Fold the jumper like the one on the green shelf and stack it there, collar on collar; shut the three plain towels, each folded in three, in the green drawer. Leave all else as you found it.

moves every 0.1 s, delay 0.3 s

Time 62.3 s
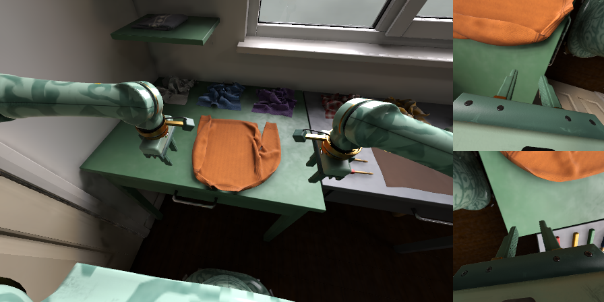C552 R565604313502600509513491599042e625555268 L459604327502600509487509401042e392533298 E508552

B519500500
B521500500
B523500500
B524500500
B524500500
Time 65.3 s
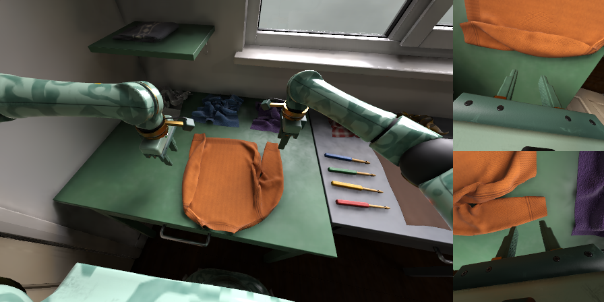C552 R552614351500600499515501599042e596559291 L459605327501600509487509401042e392533298 E508552

R499502503501500500500
hold
hold
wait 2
R500502499
R500504499500499500500
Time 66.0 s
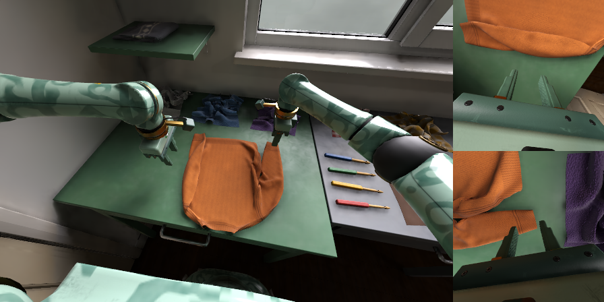C552 R550618357500600500517500599042e586561294 L459605327502600509487509401042e392533298 E508552

R500507499500498500500
R500509499500497500500
R500510499
R500509500
R500508500
R500505499
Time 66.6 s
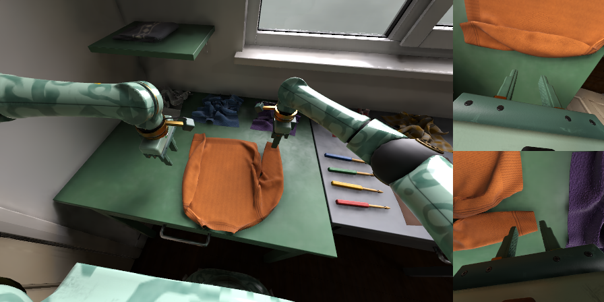C552 R550622357500600500514500599042e585562294 L459605327501600509487509401042e392533298 E508552

R500502499
hold
hold
R500500500
R500501500
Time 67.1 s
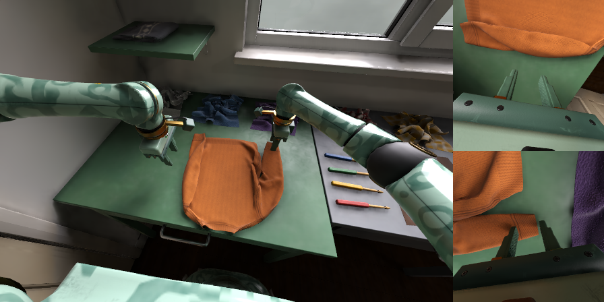C552 R550625357500600500514500599042e585564294 L459605327501600509487509401042e392533298 E508552

R500502499
R500502499
R501502500
R500503500
R500503499
R500502499
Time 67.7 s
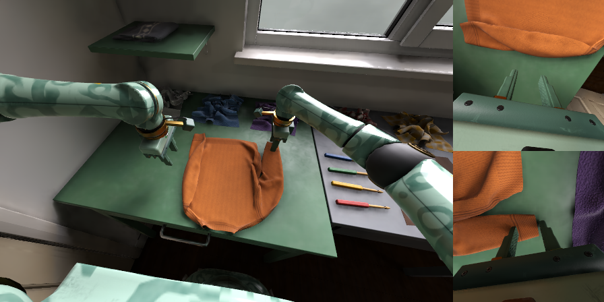C552 R550626357500600500514500599042e584565293 L459605327501600509487509401042e392533298 E508552

R500503499
hold
hold
R500502499500500500497
hold
R500503499501500500496
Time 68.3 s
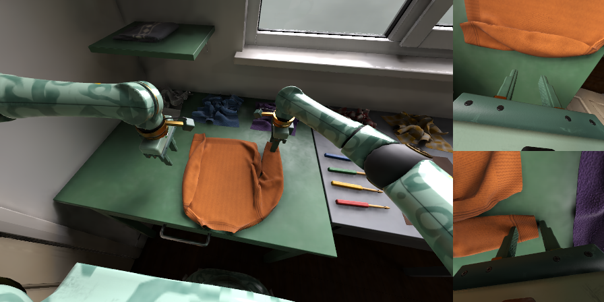C552 R550627357500600500514500599041e584565294 L459605327502600509487509401042e392533299 E508552

R500502498
R500503498500500500496
R500503498
R500502498500500500497
R500503498
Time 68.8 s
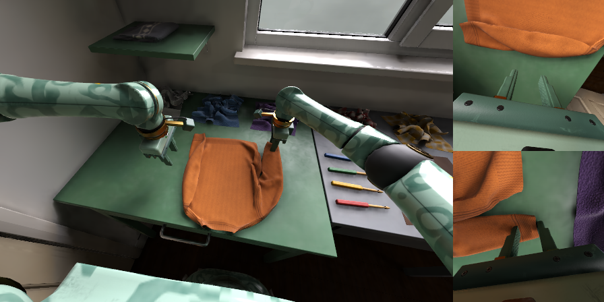C552 R550627357500600500514500599034e585565293 L459605327502600509487509401042e392533299 E508552

R500503498500500500496
R500503497
R500502498500500499496
R500503497
R500503498501500500497
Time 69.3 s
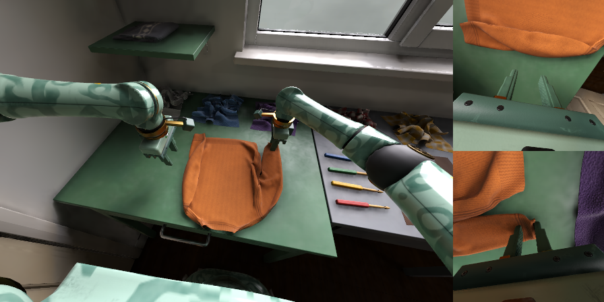C552 R550627356500600500514500599023e585565293 L459605327502600509487509401042e392533299 E508552

R500503497
R500503498500500500496
R500503497
R500503497500500500494
R500503496500500500494
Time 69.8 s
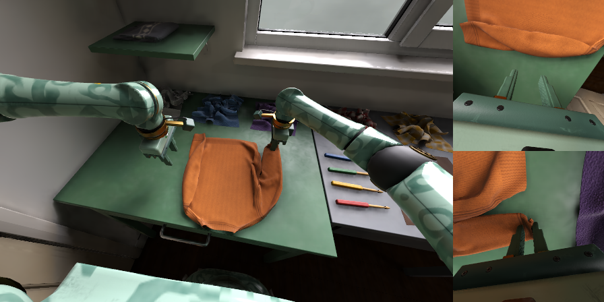C552 R550627356500600501514499599016e586566293 L459605327502600509487509401042e392533299 E508552

R500503496
hold
hold
hold
R501496497500501500500
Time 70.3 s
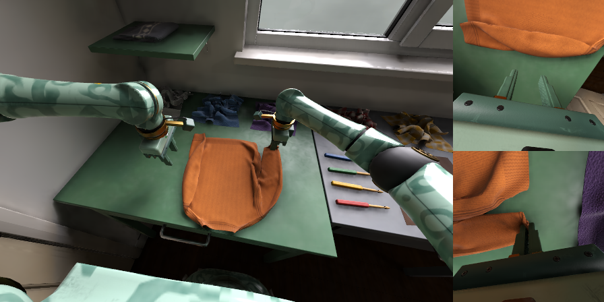C552 R549627354500600501514499599004e587566292 L459605327502600509487509401042e392533299 E508552

R502491495499503500500
R504484493499504500500
R506479491499505500500
R508480490499507500500
R510485489499508500500
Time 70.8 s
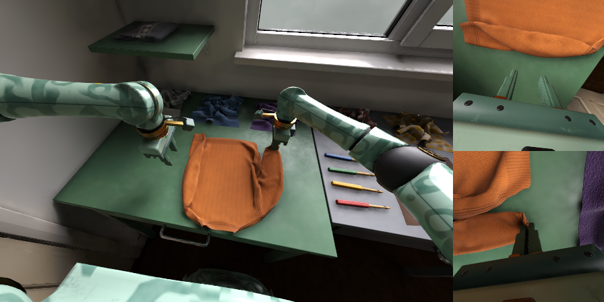C552 R550625353500600500517500599004e588565292 L459605327501600509487509401042e392533298 E508552

R512490488499509501500
R514491488500510501500
R517492488500511500500
R519493487500511500500
R521494487499511500500
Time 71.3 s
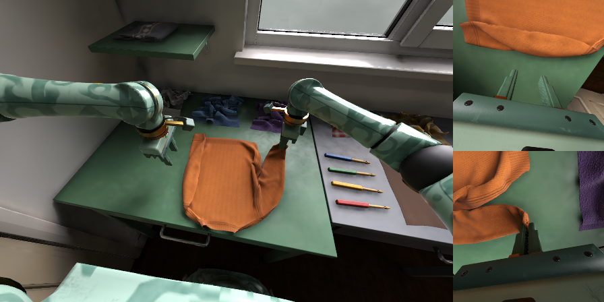C552 R555617348500600499530501595004e597561289 L459605327502600509487509401042e392533298 E508552

R522495486499511500500
R522496485500511500500
R522497485500511500500
R521498485499511500500
R519499485499511500500
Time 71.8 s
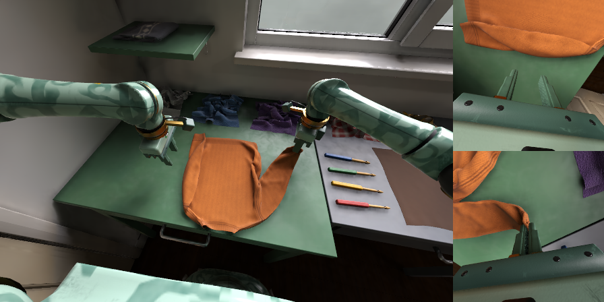C552 R566613341500600500549500587004e608559283 L459605327502600509487509401042e392533298 E508552

R517500484500511500500
R517500483500511500500
R517500483499511500500
R516501482499511500500
R516502481500511500500
